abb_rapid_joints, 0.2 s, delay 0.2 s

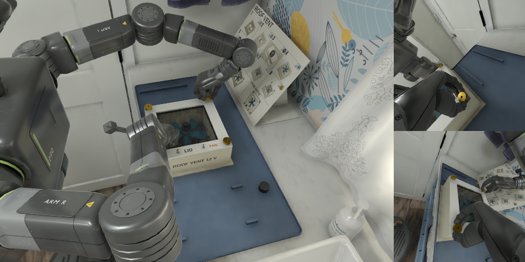R joints 110 23 -114 123 74 -36 40, 323 49 113, -1 -2 -100, 33 94 -2, 16, tips 14 30 124, 24 60 126, 6 62 125, -10 43 56, -22 42 51. L joints 98 25 -113 51 116 -116 -163, 499 286 114, 0 4 -100, 99 -14 -1, 16, tips 14 -29 124, 24 -61 125, 6 -58 126, -10 -43 56, -22 -42 51. Torso joints 347. Base. Camera 354 -525 822, 9 67 -74, 99 -12 2
T_ROB_R: MoveAbsJ [110.4,22.9,-113.7,123.1,73.8,-36.0,39.7], vmax, fine, tool0;
T_ROB_R: g_MoveTo 16.0;
T_ROB_R: Set_thumb [14.4,30.1,124.3];
T_ROB_R: Set_index [24.1,60.4,125.7];
T_ROB_R: Set_middle [5.7,61.9,125.0];
T_ROB_R: Set_ring [-10.0,43.3,55.7];
T_ROB_R: Set_little [-22.0,41.8,50.6];
T_ROB_L: MoveAbsJ [98.2,25.0,-113.3,51.0,115.9,-115.7,-163.3], vmax, fine, tool0;
T_ROB_L: g_MoveTo 15.9;
T_ROB_L: Set_thumb [14.4,-28.8,124.5];
T_ROB_L: Set_index [23.6,-60.9,125.2];
T_ROB_L: Set_middle [5.7,-58.4,125.5];
T_ROB_L: Set_ring [-10.0,-43.4,55.5];
T_ROB_L: Set_little [-21.6,-41.6,50.9];
Set_torso [346.8];
Set_base [0.0,0.0,0.0];

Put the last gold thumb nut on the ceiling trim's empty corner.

T_ROB_R: MoveAbsJ [100.9,15.7,-101.5,128.7,55.3,-76.5,93.9], vmax, fine, tool0;
T_ROB_R: g_MoveTo 1.0;
T_ROB_R: Set_thumb [16.6,42.9,120.8];
T_ROB_R: Set_index [22.7,54.1,123.5];
T_ROB_R: Set_middle [5.7,56.6,123.0];
T_ROB_R: Set_ring [-10.1,43.5,55.6];
T_ROB_R: Set_little [-21.5,41.8,51.0];
T_ROB_L: MoveAbsJ [98.8,25.3,-113.4,51.8,115.7,-115.6,-162.7], vmax, fine, tool0;
T_ROB_L: g_MoveTo 0.8;
T_ROB_L: Set_thumb [14.5,-42.5,120.9];
T_ROB_L: Set_index [22.3,-53.8,123.0];
T_ROB_L: Set_middle [6.6,-56.1,124.7];
T_ROB_L: Set_ring [-9.9,-42.9,55.7];
T_ROB_L: Set_little [-20.9,-41.3,51.2];
Set_torso [343.1];
